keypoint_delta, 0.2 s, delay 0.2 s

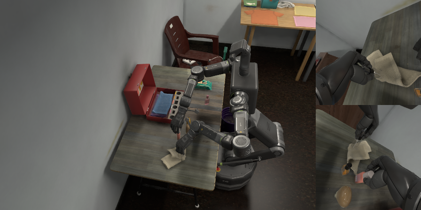R 95 1437 1175, 0 100 0, -55 0 -83, 17, tips 15 31 124, 21 63 125, 4 64 125, -12 58 122, -28 60 109. L 103 1426 1004, 0 100 0, 89 0 45, 17, tips 15 -29 125, 21 -60 126, 4 -62 126, -13 -55 121, -28 -57 109. Base. Camera 2257, -3 71 71, 100 4 0

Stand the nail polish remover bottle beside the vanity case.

R500496504491501489507501513t501520493i500487496m501492497r500500500l500500500 L500502500486501494512501507t501482495i499511496m500506498r500500500l500500500 B500500500
